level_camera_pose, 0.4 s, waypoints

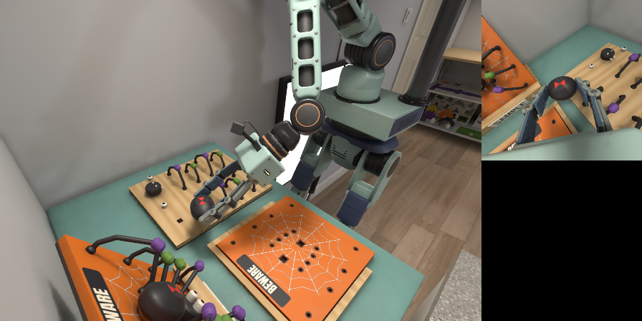R -69 400 411, -73 65 -22, -27 1 96, 66. Camera 486, 1 57 82, 100 -2 0
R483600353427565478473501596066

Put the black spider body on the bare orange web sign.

R507601342428564526534499594060
